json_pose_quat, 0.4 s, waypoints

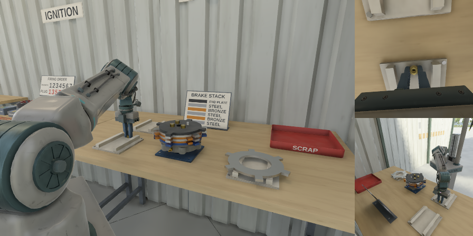R 454 588 22, 0 0 -100, 48 -88 0, 16. Base. Camera 89 -332 370, 57 78 -27, 81 -59 -2
{"arm": {"position": [0.454, 0.588, 0.022], "rotation": [0.001, -0.969, -0.245, 0.001], "gripper": 0.016}, "base": [0.000, 0.000, 0.000]}

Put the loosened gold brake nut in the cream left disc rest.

{"arm": {"rotation": [0.001, -0.971, -0.241, 0.001], "gripper": 0.030}}
